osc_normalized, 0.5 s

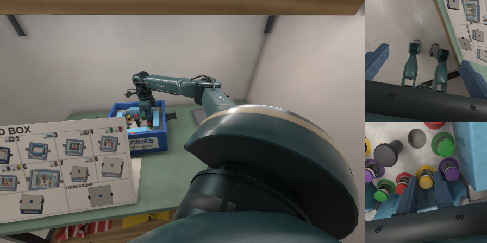R 522 -477 886, 0 -1 -100, 55 -84 0, 23. L 470 103 1190, 0 0 -100, 0 -100 0, 110. Base. Head -59 38. Camera 74 -74 1311, 41 -68 -61, -86 -51 0

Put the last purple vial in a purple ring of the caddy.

[-0.144, -0.078, 0.366, 0.000, 0.000, 0.000, 0.43, 0.000, 0.000, 0.000, 0.000, 0.000, 0.000, -1.00, 0.000, 0.000, 0.000, 0.000, 0.000]
